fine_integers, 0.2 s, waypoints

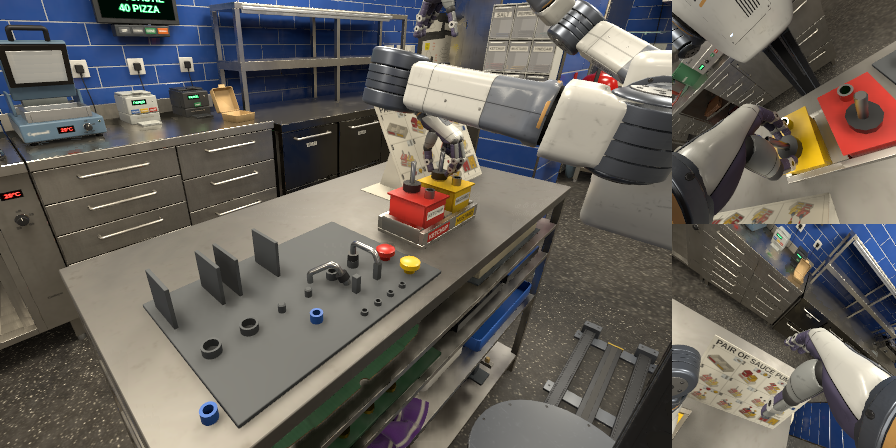R 622 -125 445, 0 0 -100, 100 0 0, 96, tips 15 -12 123, 21 106 124, 4 106 125, -13 107 122, -28 104 102. L 468 9 133, 1 0 -100, 98 19 1, 32, tips 16 -23 124, 24 -70 125, 6 -70 125, -10 -43 56, -22 -41 51. Base. Camera -23 786 421, 67 -59 -45, -66 -75 0
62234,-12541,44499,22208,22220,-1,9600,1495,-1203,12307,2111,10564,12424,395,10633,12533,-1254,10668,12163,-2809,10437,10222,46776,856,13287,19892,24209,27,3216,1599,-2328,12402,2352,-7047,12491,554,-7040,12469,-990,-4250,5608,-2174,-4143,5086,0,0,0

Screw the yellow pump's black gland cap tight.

62272,-12491,44498,22210,22223,-3,9600,1492,-1200,12307,2112,10562,12425,393,10631,12533,-1256,10666,12164,-2810,10436,10223,46674,967,12891,25592,18211,38,1724,1747,-4782,11695,2274,-5900,12284,626,-5912,12150,-1020,-4191,5629,-2118,-4103,5101,-1,8,-1
